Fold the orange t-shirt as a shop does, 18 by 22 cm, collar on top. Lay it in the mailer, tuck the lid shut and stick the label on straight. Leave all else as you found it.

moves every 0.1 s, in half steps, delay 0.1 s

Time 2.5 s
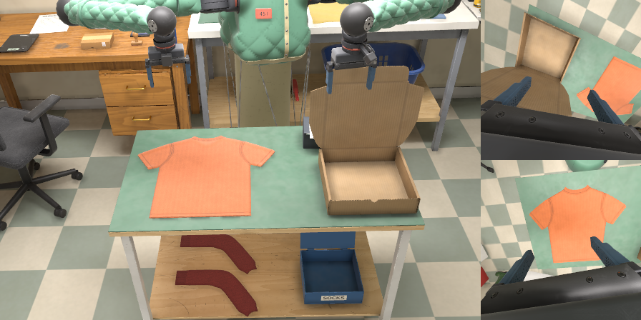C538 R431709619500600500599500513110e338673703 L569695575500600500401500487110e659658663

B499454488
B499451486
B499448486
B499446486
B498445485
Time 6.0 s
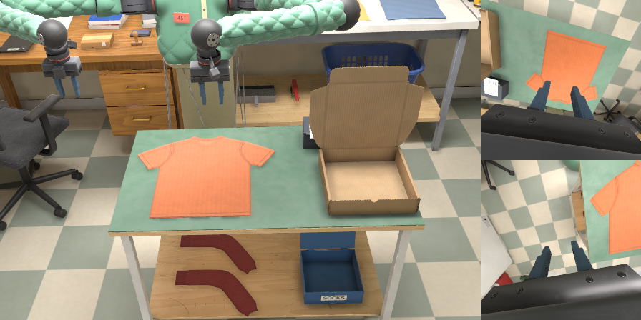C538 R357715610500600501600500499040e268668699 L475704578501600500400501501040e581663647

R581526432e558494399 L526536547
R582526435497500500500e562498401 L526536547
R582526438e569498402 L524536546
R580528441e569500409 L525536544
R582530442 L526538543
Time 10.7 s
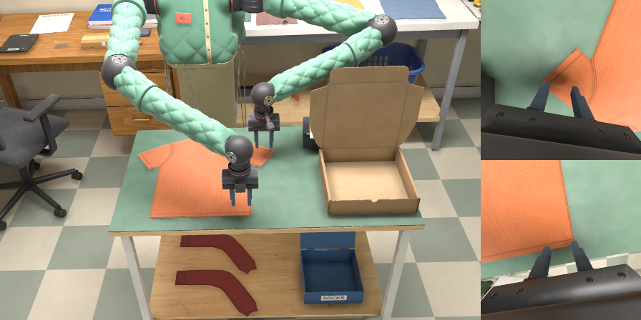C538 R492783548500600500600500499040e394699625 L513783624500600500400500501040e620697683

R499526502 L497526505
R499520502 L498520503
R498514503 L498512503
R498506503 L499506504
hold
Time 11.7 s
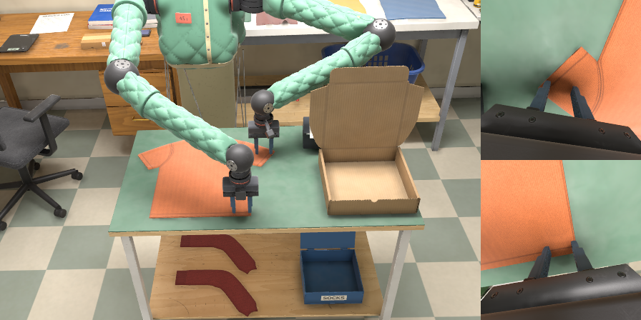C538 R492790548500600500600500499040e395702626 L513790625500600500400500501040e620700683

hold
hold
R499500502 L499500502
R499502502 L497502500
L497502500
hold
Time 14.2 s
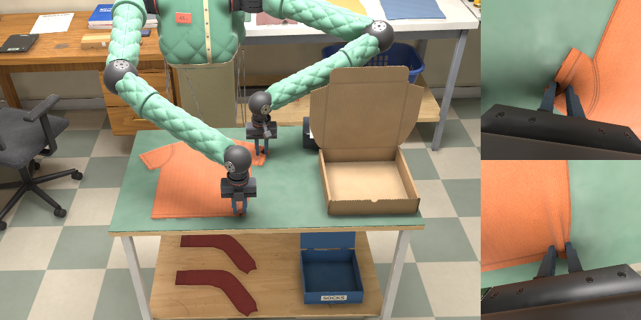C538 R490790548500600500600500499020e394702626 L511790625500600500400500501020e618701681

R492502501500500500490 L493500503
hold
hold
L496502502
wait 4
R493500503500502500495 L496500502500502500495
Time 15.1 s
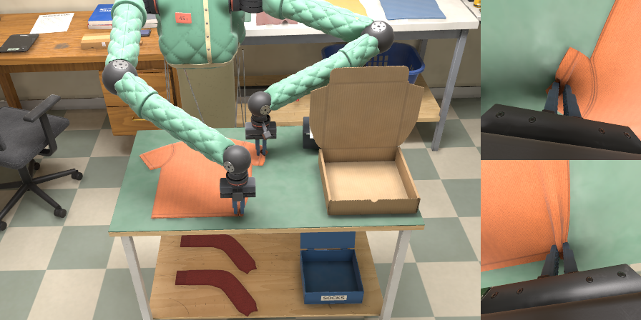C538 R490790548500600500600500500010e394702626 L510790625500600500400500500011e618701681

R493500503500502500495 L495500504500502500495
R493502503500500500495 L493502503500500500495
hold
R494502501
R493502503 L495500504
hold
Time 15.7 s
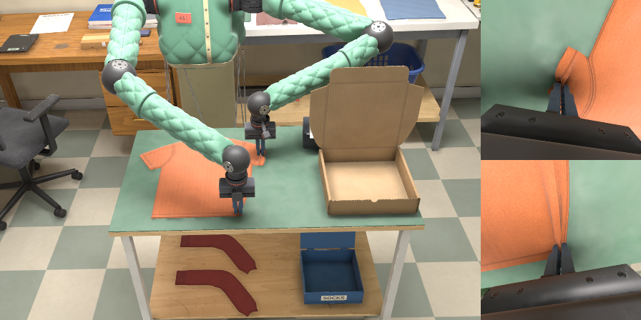C538 R489790548500600500600500499004e393702626 L510790625500600500400500501004e617701680

hold
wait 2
R496500502 L496496502
L496492502
R496498502 L496484502
R496494502 L496478502
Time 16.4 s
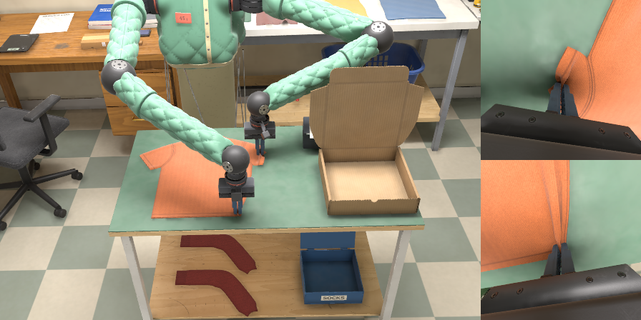C538 R489790548500600500600500499004e392702626 L509790625500600500400500501004e617701680

R496492502 L492470501
R496490502 L489468502
R493488503 L483462503
R493486503 L479460502e488486482
R490486503 L472458502e483484476
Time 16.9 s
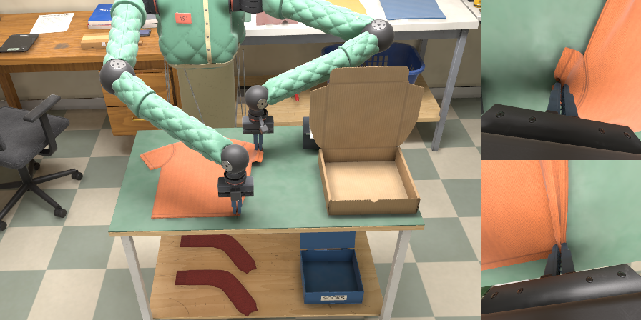C538 R488789548500600500600500499004e391701625 L507782625500600500400500501004e617698678

R490486503 L469460503
R489486502499500494500 L463462504501500496500
R489486502500500490500 L459466503500500493500
R484488501500500486500 L454470502500500493500
R486490502499500484500 L452472503499500492500
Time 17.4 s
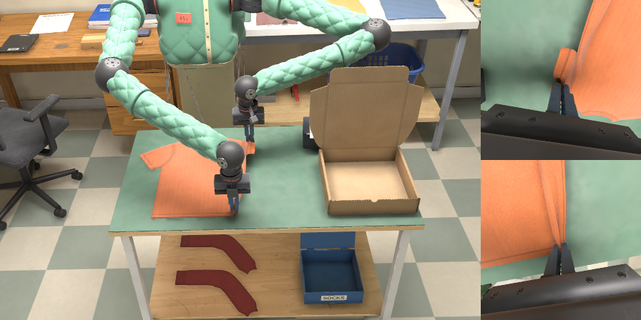C538 R485786548504600500600496499004e385700625 L498773625503600500400503501004e610694670

R485490504499500484500 L450476502500500490500
R488490504500500483500 L449480503500500490500
R484490501500500483500 L447484502500500490500
R484492501500500483500 L447488502500500490500e443494448
R485492504500500483500 L446492504500500490500e436498448
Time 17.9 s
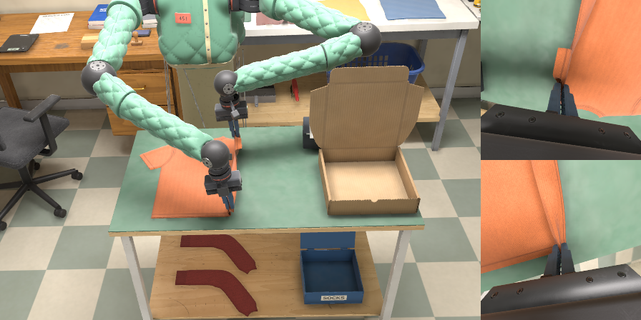C538 R482784548519598500598481499004e373703626 L485768625511599500401511501004e596692657

R485494504500500483500 L446496504500500490500e437502451
R486494502499500484500 L444500503499500492500e437504454
R486498502499500484500 L447508502499500492500e433508456
R487494501500500483500 L449510503500500490500
R485500504500500483500 L453514504500500490500
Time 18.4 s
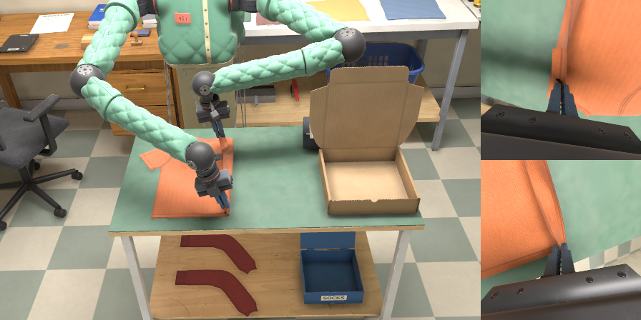C538 R478783548533594499594467499004e363708629 L471769625520598500402520501004e580692645

R488500504500500483500 L456518503500500490500
R489500502500500483500 L459522503500500490500
R489502502500500483500 L462524502499500492500
R490504503499500484500 L466528503500500493500
R492502501499500484500 L472532502500500490500
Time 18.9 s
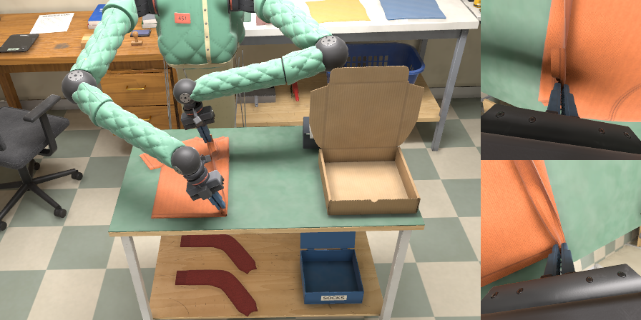C538 R476785548547588500588453499004e355714632 L460775625528596500404528501004e566695637

R493502503500500483500 L478532504500500490500
R495504504500500486500 L482530502499500492500
R496504502499500487500 L486528502499500494500
R499502502498500489500 L493524503499500494500
R499502502500500490500 L496520502499500494500
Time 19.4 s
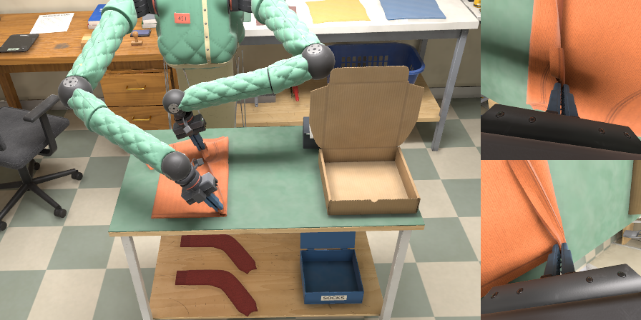C538 R474786548558582499582442499004e350721635 L456784625535594500406535501004e557699634

R500500503500500493500 L499514502
R500502503501500496500 L500510503501500498500
R500498503500500497500 L500504503501500498500
hold
hold
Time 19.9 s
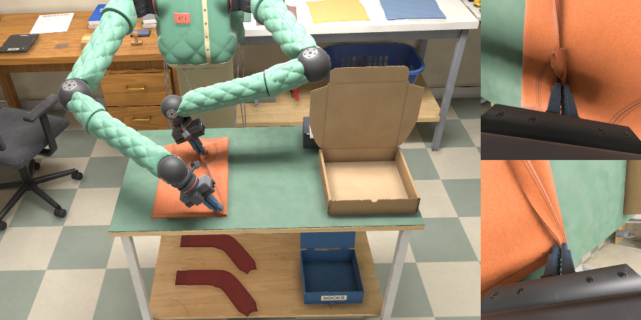C538 R474787549562579499579438499004e349724636 L455787625538593500407538501004e555701633

hold
hold
R502496501
L502498501
R503496502 L503498502
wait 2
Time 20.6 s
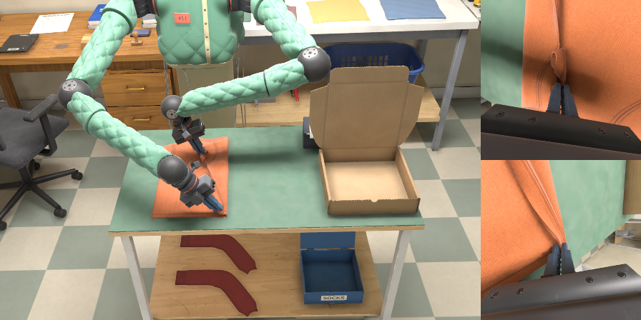C538 R474787549562579499579438499004e350724636 L456787625538593500407538501004e555701633

hold
R496496502499500504512 L496498502499500502514
R496496502500500507500 L495498504499500504500
R494496501501500513500 L493496503500500507500
R493498503500500517500 L492496501500500510500
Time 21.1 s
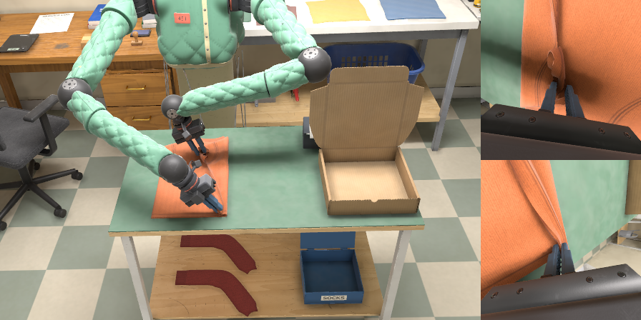C538 R474787548558582499582442499016e350721635 L455787625535594500406535501018e556701634

R489496502500500522500 L489496502500500514500
R486498502500500524500 L486498502500500517500
R486496502501500527500 L486498502500500517500
R486496502499500529500 L486498502500500514500
R486496502501500527500 L487498501500500514500
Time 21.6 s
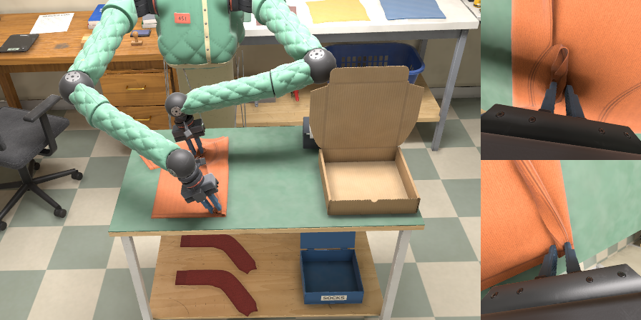C538 R471787549538592499592462499016e355712631 L452787625522598500402522501018e561704636

R486496502501500527500 L484498501500500517500
R488498504500500524500e548474484 L486498502500500514500
R492496501501500520500e545482488 L489498502499500512500
R492496501500500514500 L492498501500500510500
R493496503500500510500 L493498503
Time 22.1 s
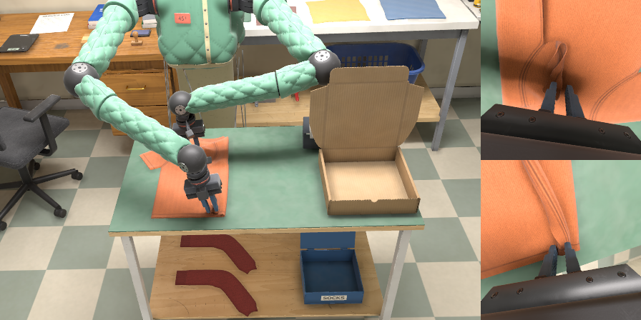C538 R468787548520598500598480499016e362704628 L449787625510599500401510501018e565706638

L495498504500500503500
R496498502
hold
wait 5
L496496502
hold
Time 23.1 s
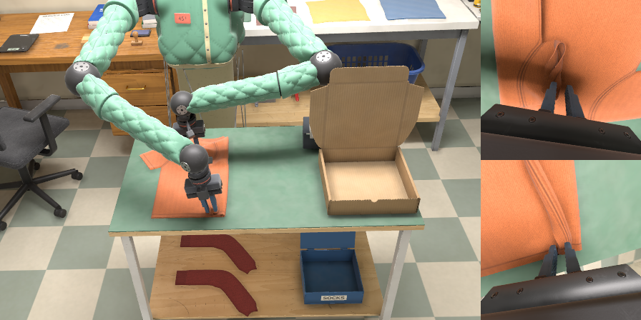C538 R467787549517598500598483499016e363703628 L448787625509600500400509501018e566707638

hold
hold
R498498503499500502500 L496498502499500502500
R498498503499500504500 L493500503
R496496502500500507500 L488500504499500504500
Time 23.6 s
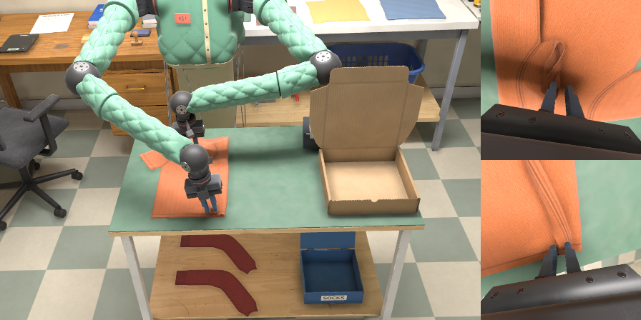C538 R467788549516599500599484499016e363703628 L447787625508600500400508501018e565707638

R494496501500500507500 L483500503500500507500
R489496502500500510500 L479498502500502507500
R486498502499500512500 L476498503500502507500
R483498503499500512500 L473498503500500507500
R482498505501500513500 L473500503
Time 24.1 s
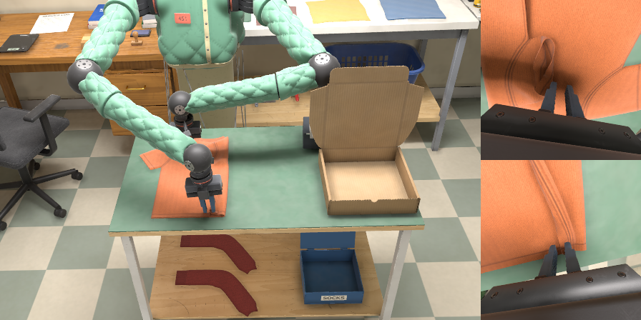C538 R465788549507600500600493499016e366700627 L442788626502600500400502501018e564709638

R481496503501500513500 L472500505499500504500
R479498502500500510500 L474500506
R473498503 L475498504
R469498503499500502500 L475498504
R469498503 L475498504
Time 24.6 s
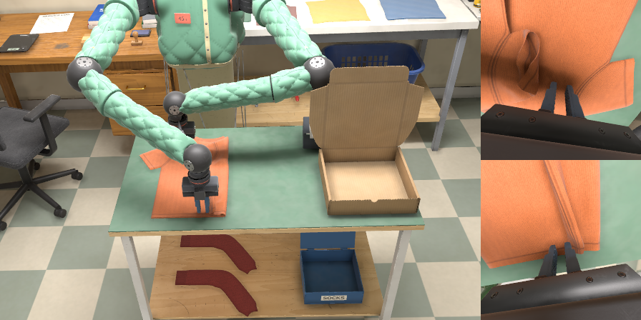C538 R459788549500600500600500499016e364698627 L436788626500600500400500501018e559711636

R472498502 L479498505
R479496502 L485498504
R486496502 L490498503
R493496503
hold
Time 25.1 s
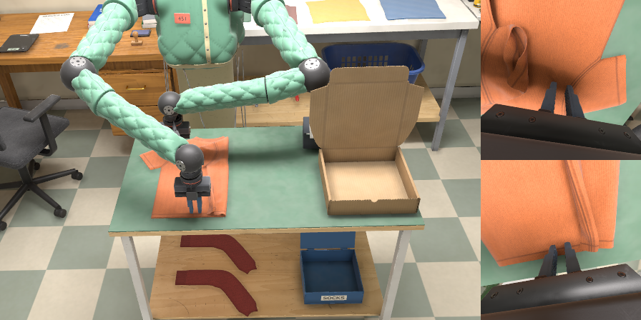C538 R454788549500600500600500499016e360698628 L432788627500600500400500501018e556712635

R499496502
hold
R499496502500500500540 L499496502500500500538
R500494503 L502492501
R502488501 L504488501
R503484502 L507484500
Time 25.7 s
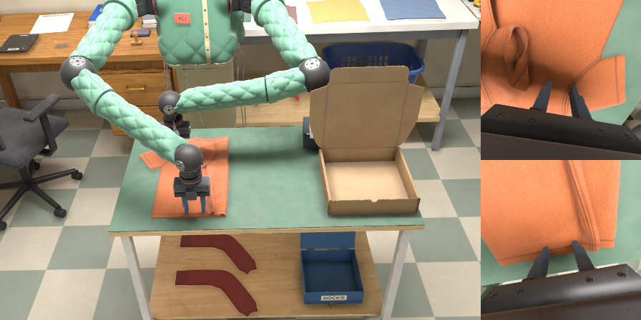C538 R454788549500600500600500499056e360698628 L433787626500600500400500501055e556711635

R504480501 L509480501e506484499
R506480502 L514478500501500498500e509488501
R509480501 L518478498e512492504
R516486501 L526486498
R522490500 L532490496
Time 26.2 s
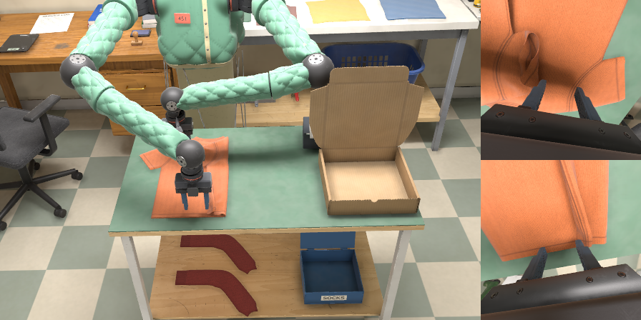C538 R456783548500600500600500499056e362696627 L437783626500600500400500501056e560707636

R529494501 L538494498
R532496500 L541494497
R530496502 L544496497
R530496502 L541498497
R528502502 L537500499
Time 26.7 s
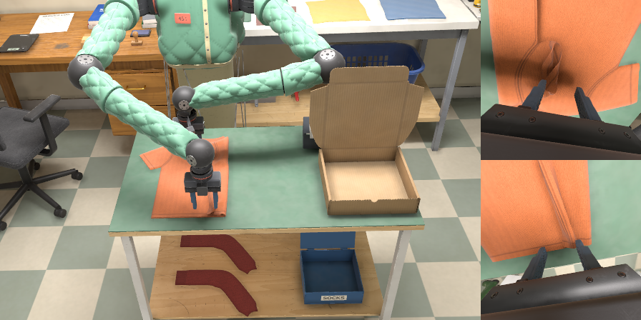C538 R465783548500600500600500499056e369696626 L448782624500600500400500501056e571706641

R522508500500502500500 L532502500
R512514501 L523512502
R506516502500500500500 L516520501
R499516502 L506522502
R498512503 L502518501498498499500
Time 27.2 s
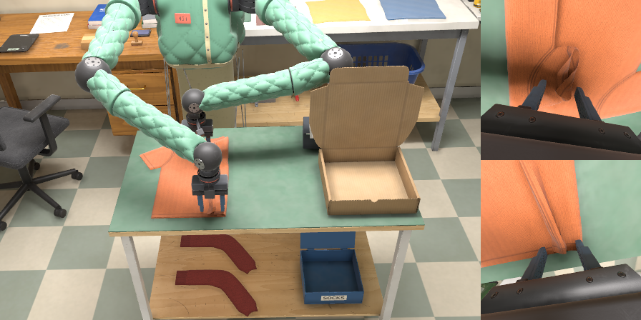C538 R468787548500600500600500499056e373699626 L454786624500600500400500501056e576707644

R498508503 L499514502
R498506503 L499510502
hold
hold
hold
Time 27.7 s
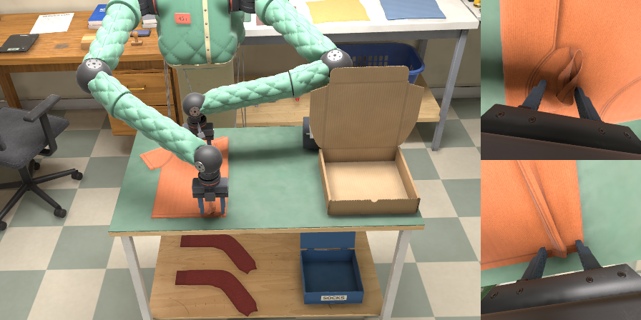C538 R468789548500600500600500499056e373700626 L454789624500600500400500500056e575709644

R494498501 L493498503
R492498501 L488498504
R486498502 L483498503
R483496503 L479496502
R479496502 L472498502
R476498503 L468498504
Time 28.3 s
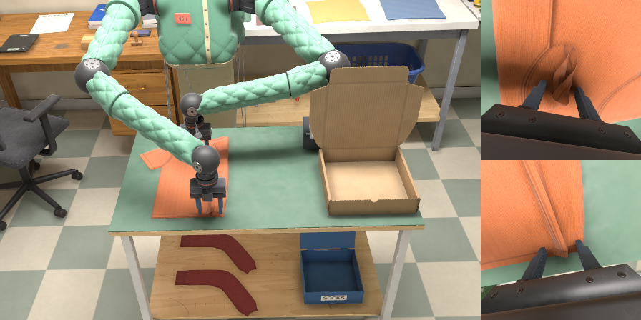C538 R465789548500600500600500499056e370700626 L450789624500600500400500500056e571710642

R475498504 L468498504
R475496504 L467498501
R479496502 L472498502502502501500
R482498502 L476498503
R486498502 L481496503
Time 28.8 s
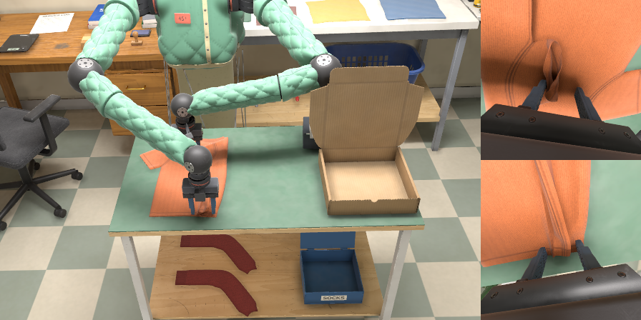C538 R460789548500600500600500499056e365700627 L443789625500600501400500501056e565711639

R489498502 L486496502
hold
L497498500
hold
hold
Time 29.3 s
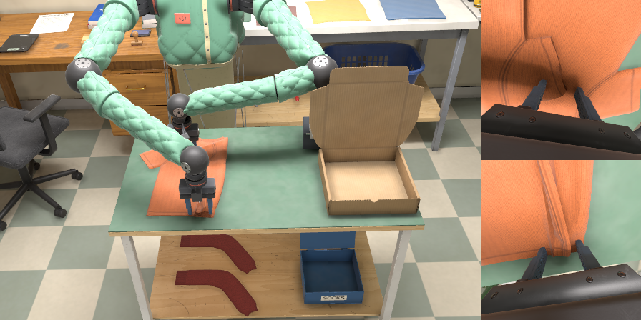C538 R458789548500600500600500499056e364700627 L440789625500600501400500501056e563711638

R500496503 L498494503
R505496503 L496490502
R510496502 L494486501
R516498501498498499500 L493482503e493492495
R519498501 L490478503
R522496503 L489474502498498499500
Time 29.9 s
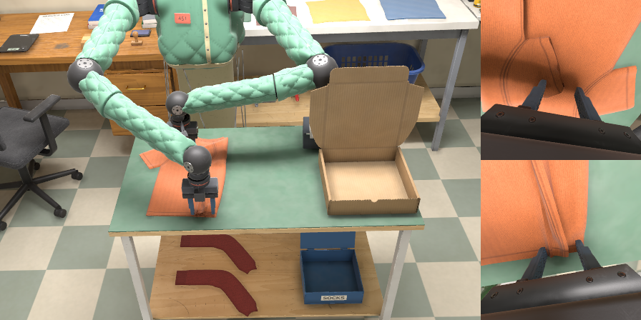C538 R461789548500600500600500500056e367700627 L439786625500600500400500501056e562709637

R525496503 L489472502
R523496502 L489472502
R520498502 L490476503
R517498504 L492480501
R512498504 L493484503
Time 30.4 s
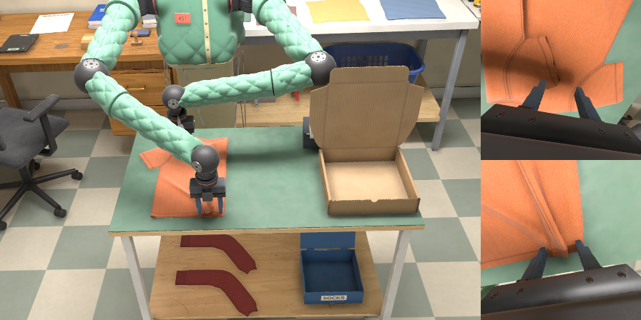C538 R467789548500600500600500500056e372700626 L437780624500600500400500500056e560706636

R507496500 L496488502
L496492502
R500496503
hold
hold
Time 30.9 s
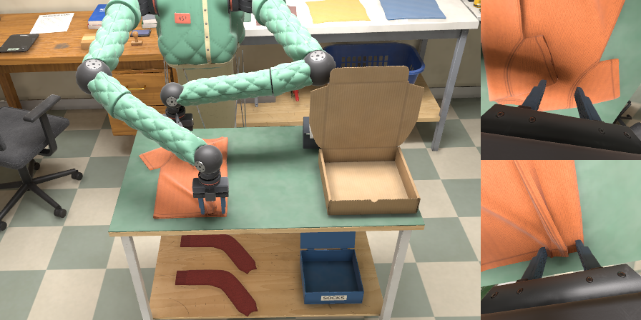C538 R469789548500600500600500500056e373700626 L436779624500600500400500500056e560705636

hold
R497494500
R497490500
R494490501502502501500
R490492503
R482496502500500500500
R473496503
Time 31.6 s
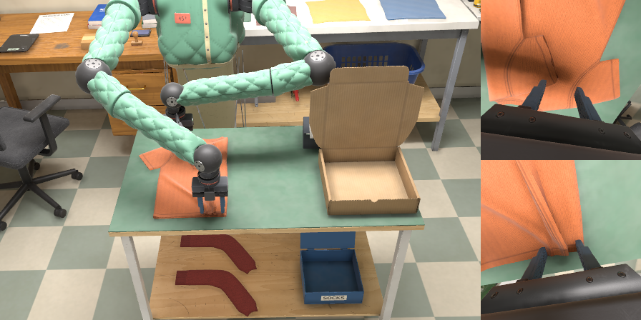C538 R467788548500600500600500499056e372700626 L436779624500600500400500500056e560705636

R471496504
R475496504e500506500
R476498503
R477498501 L500498503
R477498501
